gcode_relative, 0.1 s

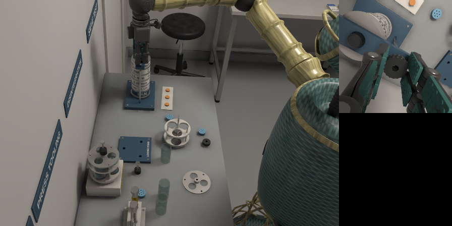R 762 -92 1058, 0 0 -100, -64 76 0, 28. Camera 187 951 1868, 28 -68 -68, -90 -44 7

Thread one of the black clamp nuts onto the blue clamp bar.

G91 G1 X0.3 Y0.7 Z-3.8 A0.0 B0.0 C0.0 S0.0
